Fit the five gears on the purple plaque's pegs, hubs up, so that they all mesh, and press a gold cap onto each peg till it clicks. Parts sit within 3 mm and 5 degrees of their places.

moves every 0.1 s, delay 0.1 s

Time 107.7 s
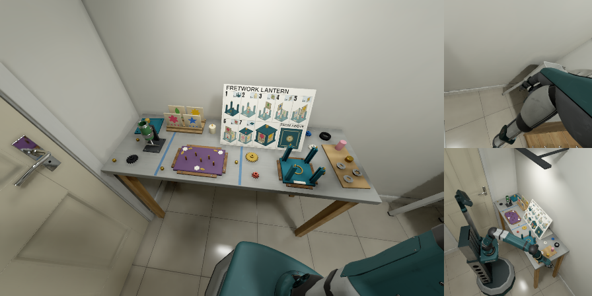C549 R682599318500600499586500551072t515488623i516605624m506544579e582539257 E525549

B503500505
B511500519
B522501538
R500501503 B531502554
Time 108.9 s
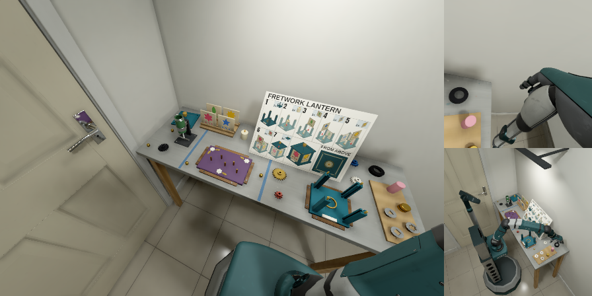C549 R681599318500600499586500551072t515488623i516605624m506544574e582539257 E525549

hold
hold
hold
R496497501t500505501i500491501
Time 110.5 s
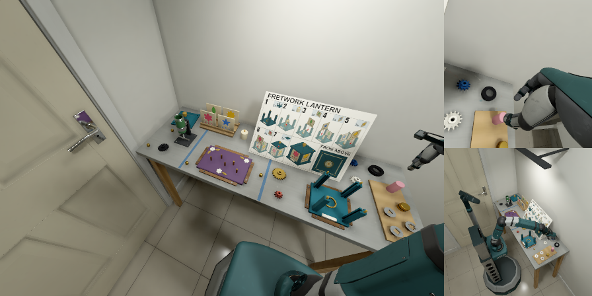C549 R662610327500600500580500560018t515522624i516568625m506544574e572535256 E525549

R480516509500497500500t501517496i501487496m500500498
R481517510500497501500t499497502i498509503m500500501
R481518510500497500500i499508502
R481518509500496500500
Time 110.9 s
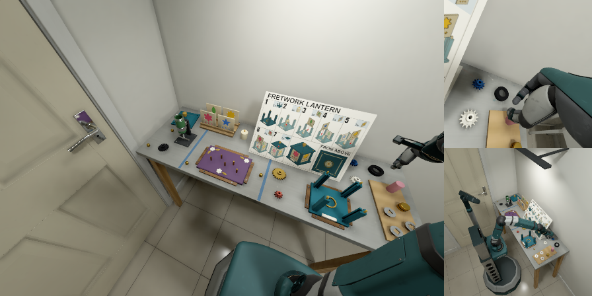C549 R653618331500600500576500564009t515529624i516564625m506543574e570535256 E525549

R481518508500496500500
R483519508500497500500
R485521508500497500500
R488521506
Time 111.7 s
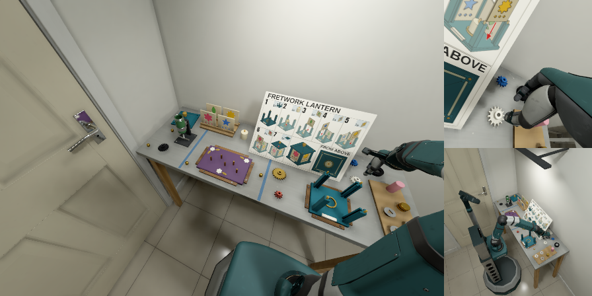C549 R643633335500600500572500570015t515526625i516568625m506544574e570536259 E525549

R499505501500500500500
hold
hold
hold
R503506499t501504499i500499500
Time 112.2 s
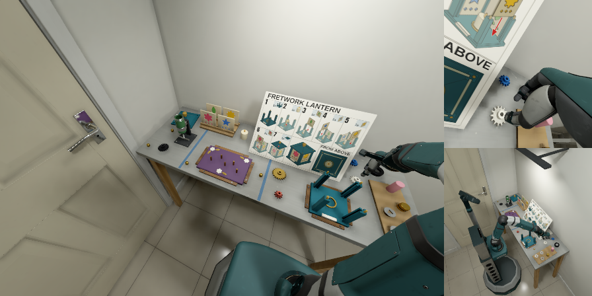C549 R643634336500600500572500570015t515526625i516568625m506544574e571536260 E525549

R505513498500501500500t501508498i500495499m500500499
R507519497t501503500i500499500m500500501
R506521498500501500500t500506499i500495499m500500499
R503519499500501500500t500496501i500501501m500500501
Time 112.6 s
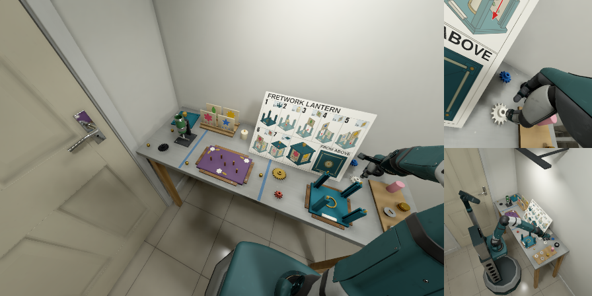C549 R646641335500600500573500569009t516531624i516566625m506543574e574538263 E525549

R501516499
R500512499
R500509500
R500505500
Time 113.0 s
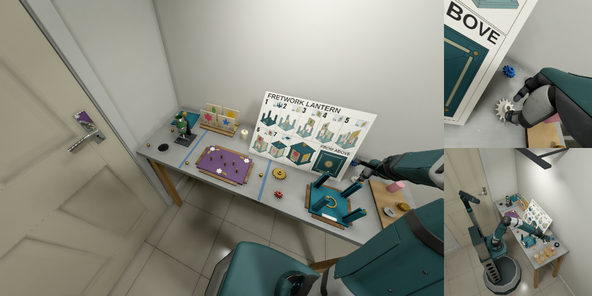C549 R646646334500600500573500568012t515528624i516567626m506543574e576539264 E525549

R500502500
hold
hold
R500501500
R500503500
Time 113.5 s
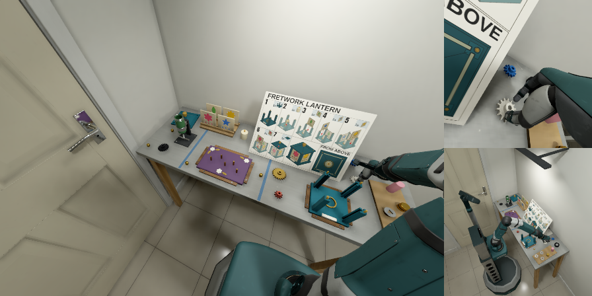C549 R646647335500600500573500568012t515528624i516567626m506543574e577540265 E525549

R500504500
R500505500
R500505500
R500505500
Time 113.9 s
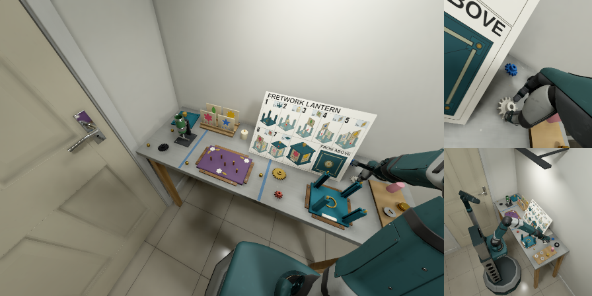C549 R646648335500600500573500568013t515528624i516567626m506543574e577540265 E525549

R500500500
hold
hold
hold
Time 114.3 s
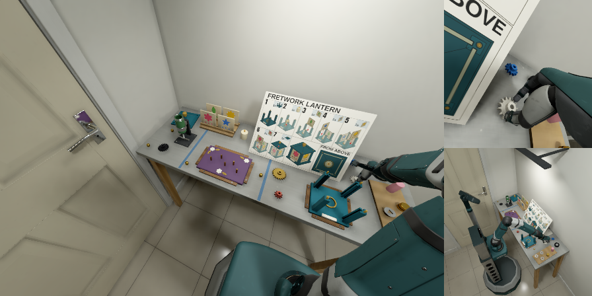C549 R646648335500600500573500568013t515527624i516567626m506543574e577540266 E525549

hold
Rt499500500
hold
R499500500
R498500500t500505500i500494500
hold
R499500500t500505500i499499500
Rt500503499i500495498
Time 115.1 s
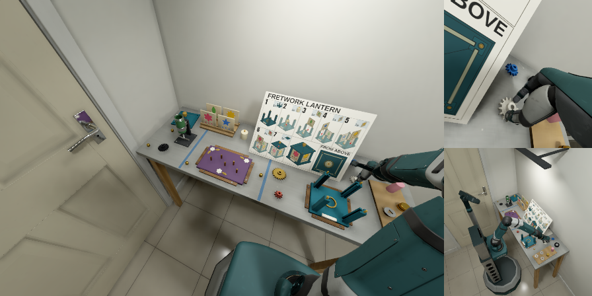C549 R645648335500600500573500568009t515530625i515563626m506543574e577540265 E525549

Rt501506498i501493497m500500498
Rt501509497i501489497m500500497
Rt501509498i501490498
Rt501510498m500500497
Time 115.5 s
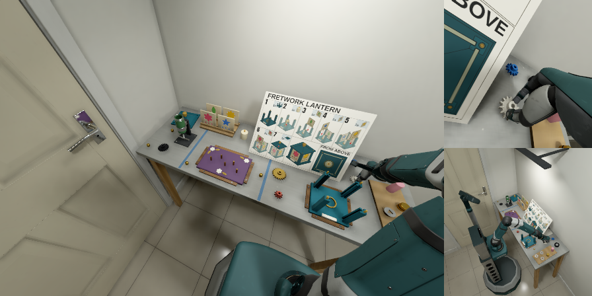C549 R645648335500600500573500568005t515532624i516560625m506544572e577540265 E525549

Rm500500497
Rt501510497m500500497
Rm500500497
R500499500
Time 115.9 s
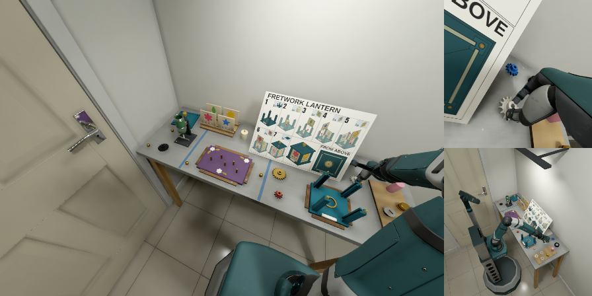C549 R645648335500600500573500568005t515532624i516560625m506544569e577540265 E525549

R499491500m500500497
R498481500
R490470499500499500500i502490497m500500497
R481463498500497500500
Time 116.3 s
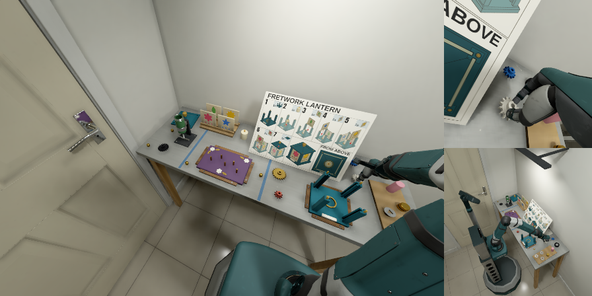C549 R644641334500600500573500569004t515533624i515560626m507544566e573538262 E525549

R471459499500496500500m500500497
R465459500500494500500
R459463502500493500500
R455467504500492500500
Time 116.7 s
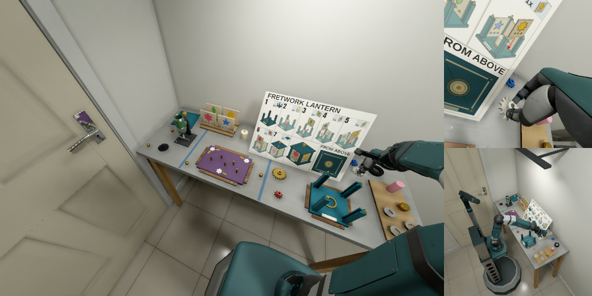C549 R630625334501600501567499574004t515533624i516560626m507544563e561532252 E525549

R451473508499491501500
R449478512499489501500
R446485515499488501500
R445490516500487501500
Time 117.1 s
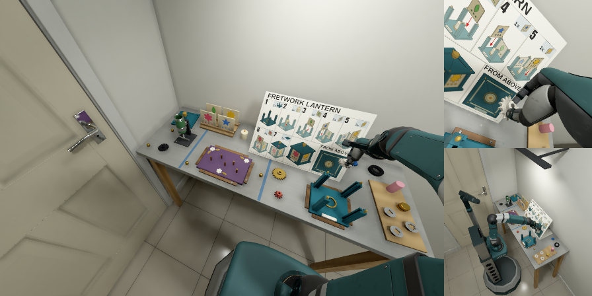C549 R611616338501600500555500583004t515533624i516560626m507544563e552530244 E525549

R444495518500487501500
R443499519500486501500
R443501520500486501500
R442503520500486501500
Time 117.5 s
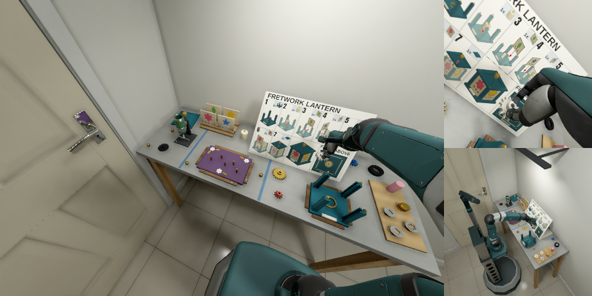C549 R592614343501600500541500591004t515533624i516560626m507544563e549530241 E525549

R442506519500486501500
R442507518500485501500
R441508517500485501500
R441508515500486501500
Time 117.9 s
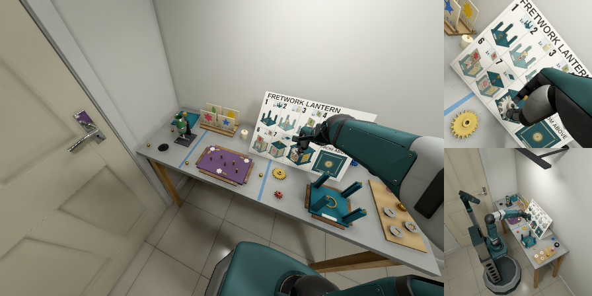C549 R567617351501600499519500598004t515533624i516560626m507544563e549530242 E525549

R440508513501486501500
R440507511501486501500
R440507510500486501500
R439507509500486501500
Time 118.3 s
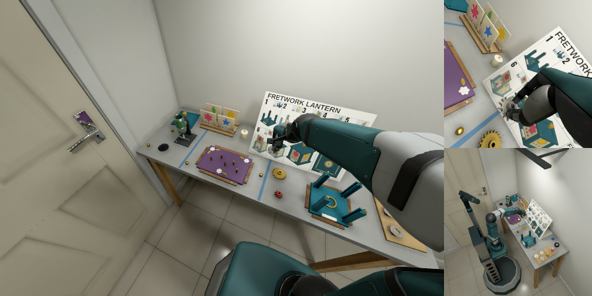C549 R545620355501600500500500600004t515533624i516560626m507544563e548530246 E525549

R439507507500487501500
R439507506500487501500
R440507505500487501500
R439507506500487501500
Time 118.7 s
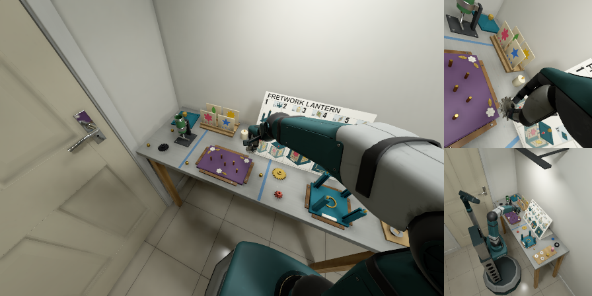C549 R525622358501600500483500599004t515533624i516560626m507544563e546531251 E525549

R440507506500488501500
R440508507500488501500
R442508507501489501500
R446507507501490501500
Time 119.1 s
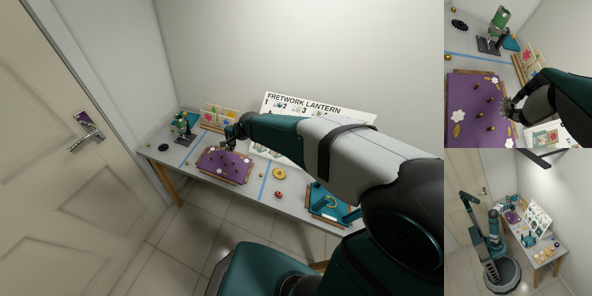C549 R502625361501600500467501594004t515533624i516560626m507544563e541533259 E525549

R455505505500492501500
R464504504500494501500t502509498m500501500
R475503503
R484502502500498501500
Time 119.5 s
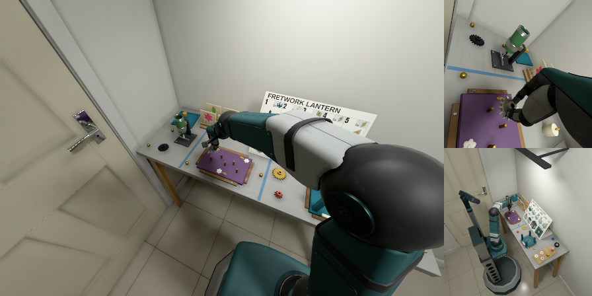C549 R486626363501600500457500591005t515533624i516560626m507544563e536536266 E525549

R491501500
hold
hold
hold
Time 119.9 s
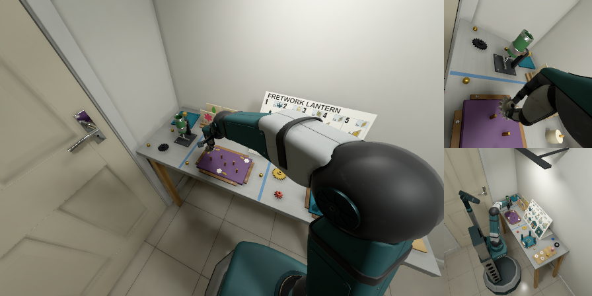C549 R483627363500600500457500590005t516533624i516560626m507545563e534536267 E525549

R500509499
R501518498
R501524497
R502523497
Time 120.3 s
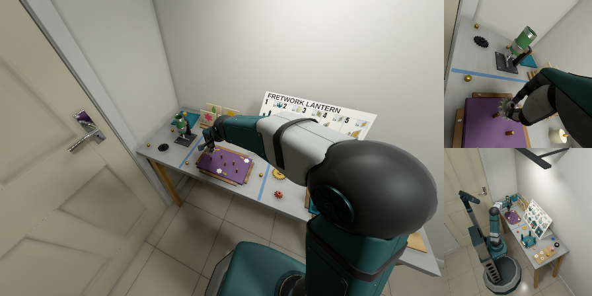C549 R483631363500600500457500590005t516533624i516560626m507545563e533537268 E525549

R501517498
R501511500
R500505500
hold
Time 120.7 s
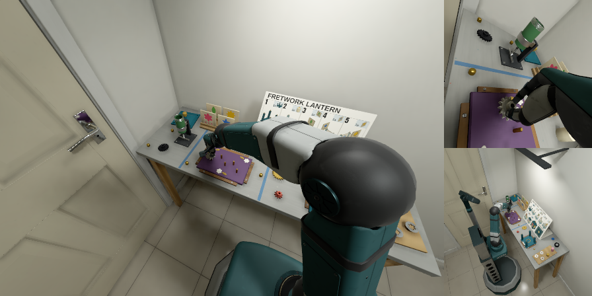C549 R483638362500600500457500590005t516533624i516560626m507545563e532538271 E525549

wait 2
R500501500
R500503500
R501505500
R501506500500502501500
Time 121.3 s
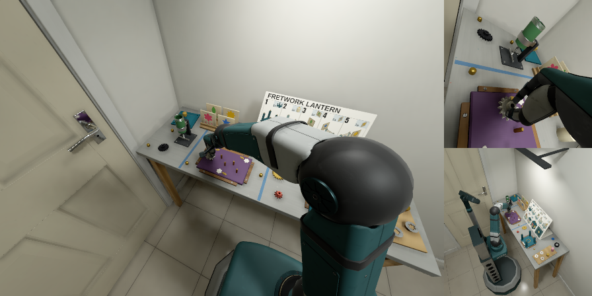C549 R483639362500600500457500590005t516533624i516560626m507545563e532538271 E525549

R501506500499504503500
R501506500499505504500
R501506500499506504500
R502506500498506504500
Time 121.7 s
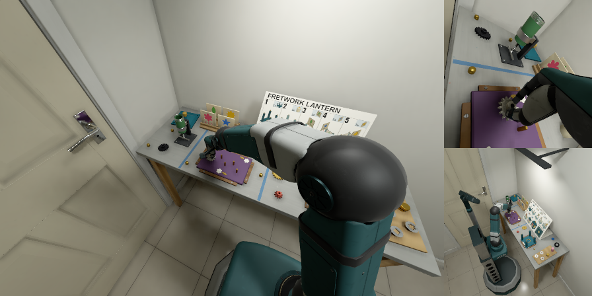C549 R484641362496600499462500592005t516532624i516560626m507545563e532539272 E525549

R501505500498505503500
R501506500
R500506500
R500506500
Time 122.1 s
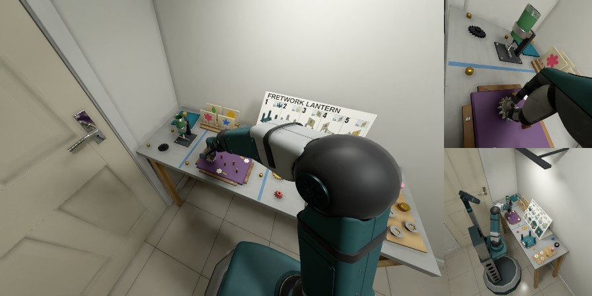C549 R484643362493600497467500594005t516532624i516560626m507545563e531539273 E525549

R500505500
hold
hold
Rt500509497
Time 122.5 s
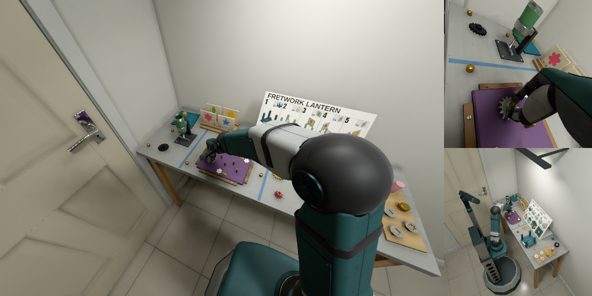C549 R484645362493600497467500594005t516532624i516560625m507545563e531540274 E525549

Rt500504499i500495499
Rt500499500i500501500
R500499500t500498500i500502500
Rt500496500i500504500
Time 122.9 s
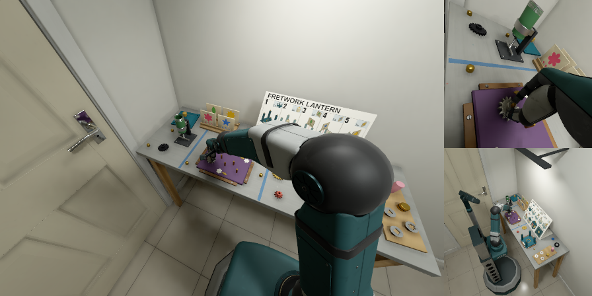C549 R484645362493600497467500594007t516531625i516561626m507545563e531540274 E525549

Ri500504500
hold
R500498500m500500504
R500490500i499501500m500498507
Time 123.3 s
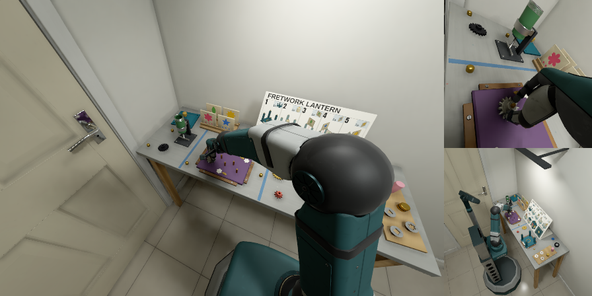C549 R484645362493600497467500594012t515528624i516565626m507545563e531540274 E525549

R502479499t500497500i499503500m500499509
R512471497501501500500
R524469495501502499500m500500505
R539477491500505498500
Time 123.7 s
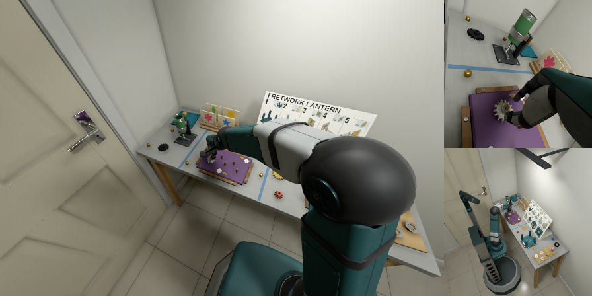C549 R485638362493600498467500594015t515526624i515568626m507543571e533537270 E525549

R550488488500507498500
R556496487500508498500
R558498487500509498500
R559499488500509498500
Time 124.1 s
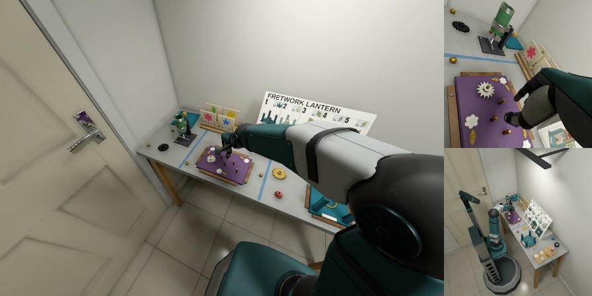C549 R503632357494600499475499597016t515525624i515568626m507543574e541533260 E525549

R560500488500510498500
R561501487500510497500
R561501487500511497500
R561502488499512498500
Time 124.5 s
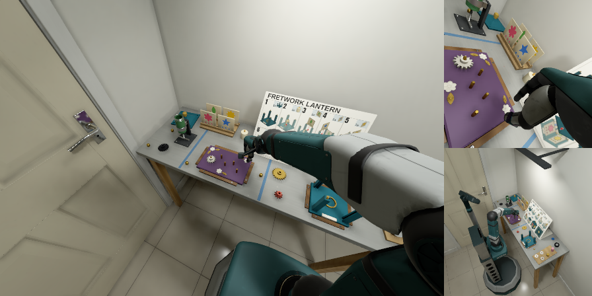C549 R529631351497600500491499600016t515525624i515568626m507543574e547531248 E525549

R560503488499512498500
R557505488500512498500
R551508489500511498500
R540512492500509499500
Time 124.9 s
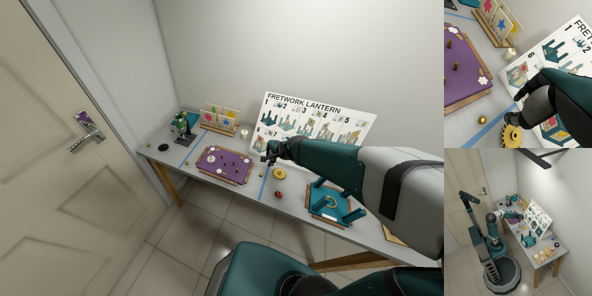C549 R549632347499600501506499600016t515525624i515568626m507543574e548530245 E525549

R529514495500507499500
R519512496
R512509498499502499500
hold
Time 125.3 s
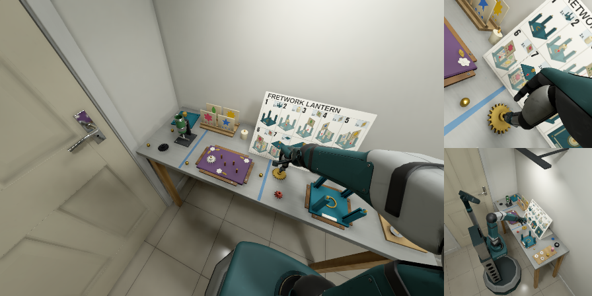C549 R560637345500600501515499599016t515525624i515568626m507543574e549530246 E525549

hold
hold
hold
R501508499t500502500i500498500
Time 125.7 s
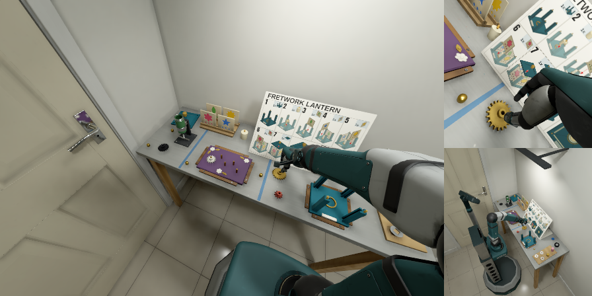C549 R562638344500600500516500599016t515525624i515568626m507543574e550530248 E525549

R501516498t500506499i501494499m499501499
R501521498t500501500i500498500m499501500
R501520498t500501500
R500516499m500500501
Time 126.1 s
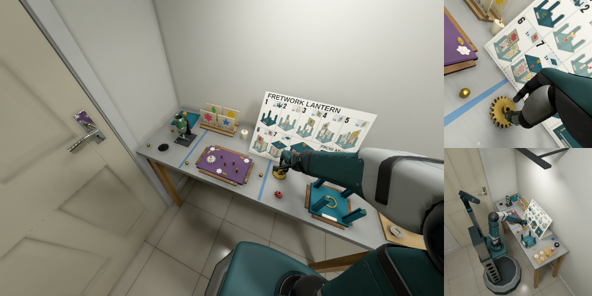C549 R562645344500600500516500599011t515528624i516565625m506544573e550531251 E525549

R500510500
R500505500
hold
hold
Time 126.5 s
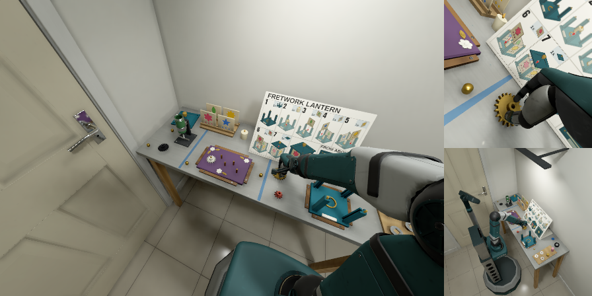C549 R562648344500600500516500599012t515527624i515566626m506544574e551532255 E525549

Rt500505500i500494500
hold
Rt500505500i501493500
Rt500499500i501493500
Rt500502499i501495498
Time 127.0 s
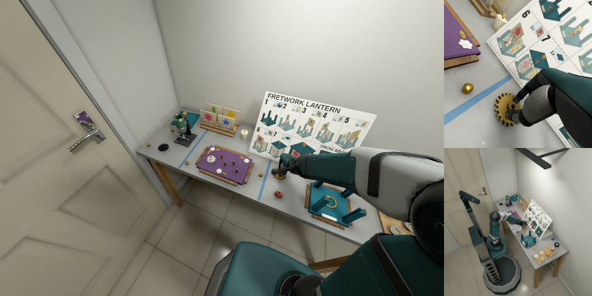C549 R562648344500600500516500599007t515531625i515562626m506544574e551532255 E525549

Rt500506498i501492497m500500498
Rt501512496i501491496m500500497
Rt501513497i501491497
Rt501512497m500500497
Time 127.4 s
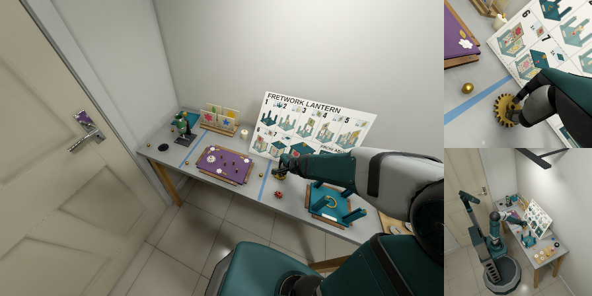C549 R562648344500600500516500599006t515531624i516559625m506544573e551532255 E525549

Rm500500497
Rm500500497
Rm500500497
hold
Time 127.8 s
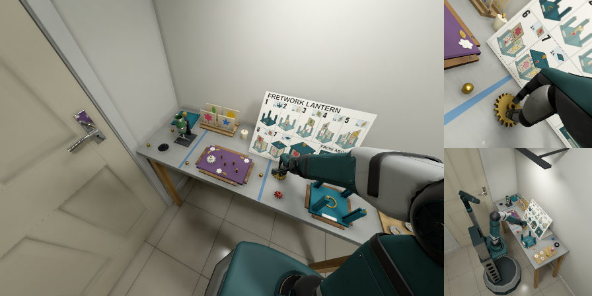C549 R562648344500600500516500599005t515532624i516559625m506544569e551532255 E525549

R500499500m500500497
R500491500
R499480500
R494469501501499500500m500500497
R488462504500497500500
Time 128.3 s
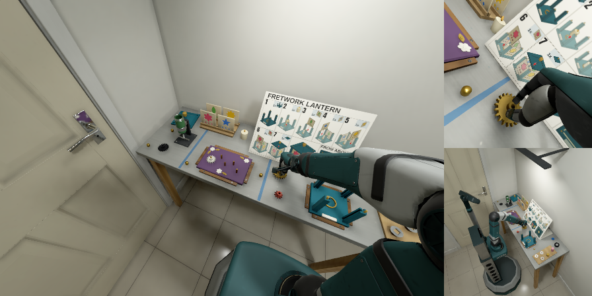C549 R562645344500600500516500599005t516532624i516560625m506544566e550531252 E525549

R478460507500494500500
R469463510500492500500
R460471512500490500500
R454480515500488500500
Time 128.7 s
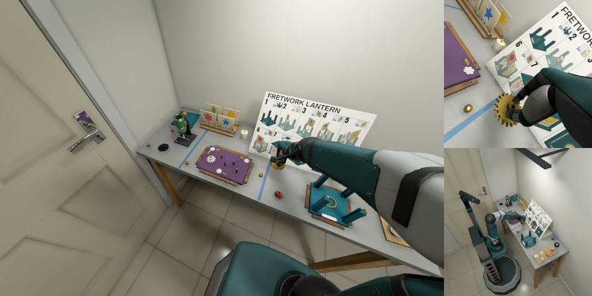C549 R554629346500600501509499600005t516532624i516560625m506544563e548530242 E525549

R449489516500487500500
R447494516500488501500
R446498516500488501500
R446500516500488501500
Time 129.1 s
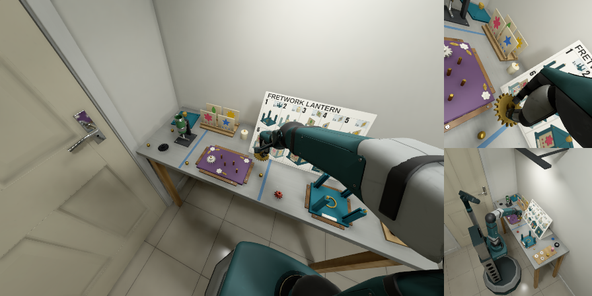C549 R533623353500600500490500599005t516532624i516560625m506544563e547530247 E525549

R446501516500489501500
R446501515500489501500
R448502515500490501500
R452503514500491501500
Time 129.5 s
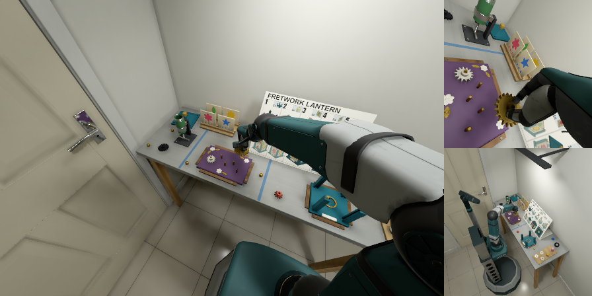C549 R513623360501600500474500597005t516532624i516560625m506544563e543532257 E525549

R460505511500493501500
R469506507501495501500
R479505505501497501500
R487504503500498500500
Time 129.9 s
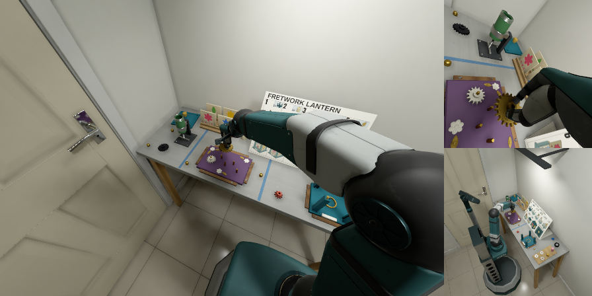C549 R499624364500600500466500594005t516532624i516560625m506544563e539534263 E525549

R493503501
hold
hold
hold
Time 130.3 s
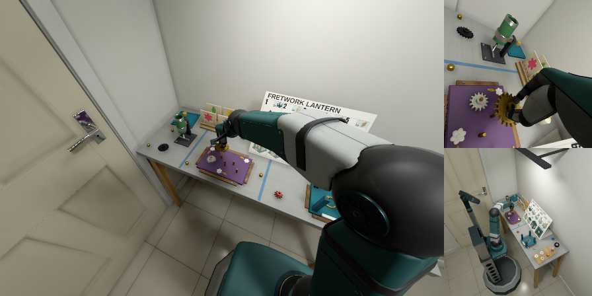C549 R496626365500600500464500593005t516532624i516560625m506544563e538535265 E525549

R500510500
R500520500
R500526500
R500525500
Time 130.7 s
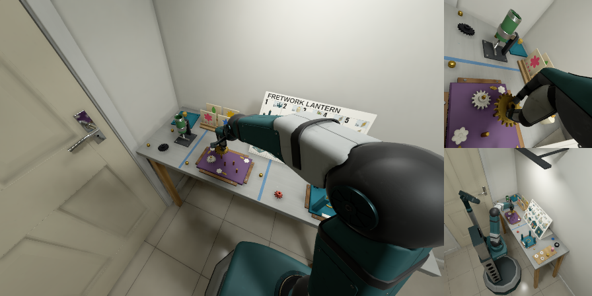C549 R496631365500600500464500593005t516532624i516560625m506544563e537535266 E525549

R500519499
R500511500
R500505500
hold
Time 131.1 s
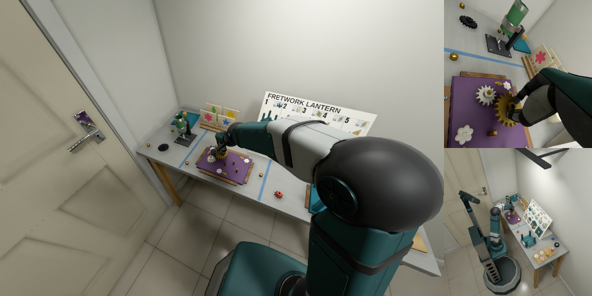C549 R496638365500600500464500593005t516532624i516560625m506544563e536537270 E525549

hold
hold
R500501499
R500503499
R500505500
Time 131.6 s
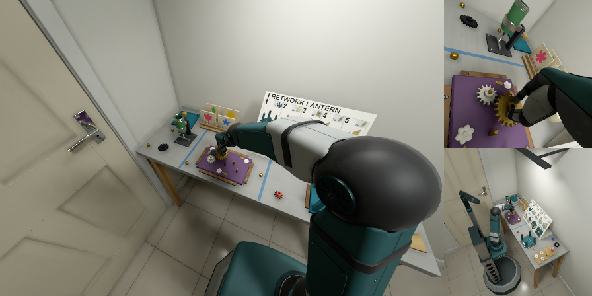C549 R496638364500600500464500593005t516532624i516560625m506544563e536537270 E525549

R500505500501499500500
R500505500
R500505500500499499500
R500506500500498499500
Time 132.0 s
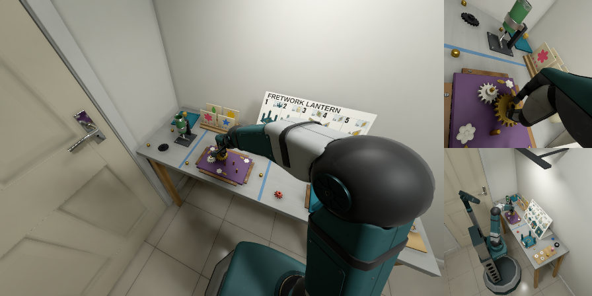C549 R496640364500600501464500593005t516532624i516560625m506544563e535537271 E525549

R500506500
R500506499501499499500
R500506500
R500506500
